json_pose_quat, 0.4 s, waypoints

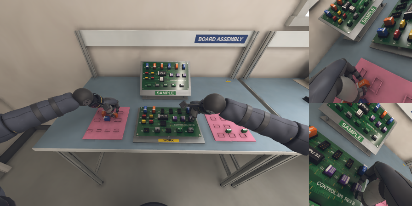R 558 -134 47, 0 0 -100, 99 10 0, 5, tips 16 32 124, 16 59 126, 7 45 63, -10 43 56, -22 42 51. L 543 295 27, 0 0 -100, -94 35 0, 2, tips 15 -34 124, 16 -59 125, 7 -43 71, -10 -40 63, -21 -39 56. Base. Camera 133 11 517, 73 10 -67, 13 -99 0
{"right": {"position": [0.558, -0.134, 0.047], "rotation": [0.000, -0.670, -0.742, 0.001], "gripper": 0.005, "thumb": [0.016, 0.032, 0.124], "index": [0.016, 0.059, 0.126], "middle": [0.007, 0.045, 0.063], "ring": [-0.010, 0.043, 0.056], "little": [-0.022, 0.042, 0.051]}, "left": {"position": [0.543, 0.295, 0.027], "rotation": [0.000, 0.568, -0.823, -0.003], "gripper": 0.002, "thumb": [0.015, -0.034, 0.124], "index": [0.016, -0.059, 0.125], "middle": [0.007, -0.043, 0.071], "ring": [-0.010, -0.040, 0.063], "little": [-0.021, -0.039, 0.056]}, "base": [0.000, 0.000, 0.000]}

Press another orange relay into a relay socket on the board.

{"right": {"position": [0.557, -0.134, 0.050], "gripper": 0.011, "thumb": [0.016, 0.027, 0.124], "index": [0.015, 0.063, 0.126], "ring": [-0.010, 0.042, 0.056]}, "left": {"position": [0.545, 0.284, 0.064], "rotation": [0.000, 0.550, -0.835, -0.002], "gripper": 0.000, "thumb": [0.017, -0.045, 0.120], "index": [0.018, -0.049, 0.121], "middle": [0.007, -0.043, 0.067], "ring": [-0.009, -0.040, 0.059], "little": [-0.020, -0.039, 0.054]}}
